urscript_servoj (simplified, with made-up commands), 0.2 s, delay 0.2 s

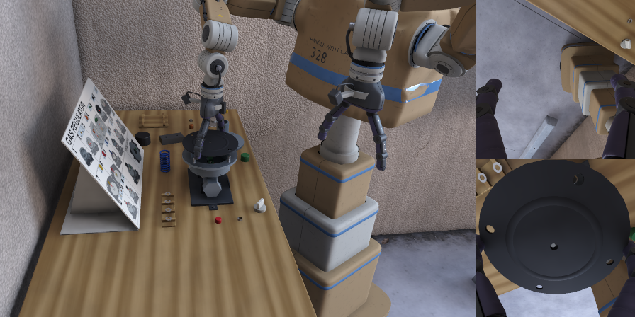R joints 103 10 -115 84 -68 14 -46, 425 -142 144, 1 1 -100, -86 -50 -1, 126, tips 0 -87 138, 0 84 140. L joints 137 31 -127 99 -75 36 -120, 398 294 320, 0 0 -100, 0 -100 0, 126, tips 0 75 146, 0 -74 147. Torso joints 550. Base. Camera 1066 726 714, -57 -66 -49, -78 63 5
right: servoj([1.7931, 0.1754, -1.9992, 1.4712, -1.1925, 0.2374, -0.7978])
right: rq_move(0)
right: set_thumb([0.000, -0.087, 0.138])
right: set_index([0.000, 0.084, 0.140])
left: servoj([2.3900, 0.5443, -2.2127, 1.7322, -1.3048, 0.6314, -2.0917])
left: rq_move(0)
left: set_thumb([0.000, 0.075, 0.146])
left: set_index([0.000, -0.074, 0.147])
set_torso([0.550])
set_base([0.000, 0.000, 0.0000])

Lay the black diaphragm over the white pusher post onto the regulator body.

right: servoj([1.7719, 0.1744, -2.0077, 1.4664, -1.1758, 0.2123, -0.7991])
right: set_thumb([0.000, -0.054, 0.148])
right: set_index([0.000, 0.035, 0.150])
set_base([0.000, 0.000, -0.0002])
